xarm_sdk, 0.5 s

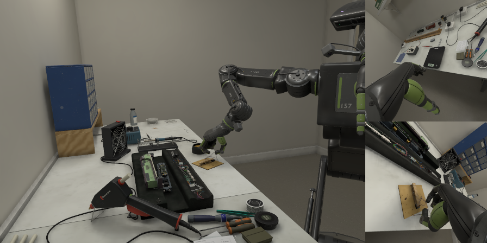R 276 -508 790, -14 -14 -98, 43 -90 7, 8, tips 18 31 106, 18 64 108, 6 43 74, -10 40 64, -22 39 59. L 513 -12 1015, 0 0 -100, -100 0 0, 96, tips 15 12 123, 21 -106 124, 4 -106 125, -13 -107 122, -28 -104 102. Camera 1221 -48 1167, -82 -52 -22, -53 85 -5
right.set_servo_cartesian([276.2, -508.4, 789.9, 176.1, 10.5, 24.6])
right.set_gripper_position(67)
right.move_thumb(17.5, 30.9, 106.2)
right.move_index(18.1, 63.5, 107.8)
right.move_middle(6.5, 43.2, 73.8)
right.move_ring(-9.6, 40.1, 64.2)
right.move_little(-21.8, 39.5, 59.2)
left.set_servo_cartesian([513.1, -12.0, 1014.8, 179.9, 0.1, -89.9])
left.set_gripper_position(850)
left.move_thumb(15.0, 11.9, 123.1)
left.move_index(21.1, -105.6, 124.2)
left.move_middle(4.0, -106.2, 125.3)
left.move_ring(-12.6, -106.9, 121.5)
left.move_little(-28.2, -104.4, 102.2)

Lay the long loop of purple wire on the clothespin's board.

right.set_servo_cartesian([275.9, -508.3, 798.5, 176.1, 10.5, 24.5])
right.set_gripper_position(70)
right.move_thumb(17.6, 30.6, 106.7)
right.move_index(18.0, 62.9, 107.9)
right.move_middle(6.5, 43.3, 73.4)
right.move_ring(-9.7, 40.2, 66.0)
right.move_little(-21.0, 39.2, 59.2)
left.set_servo_cartesian([513.1, -12.1, 1014.8, 179.8, 0.1, -89.9])
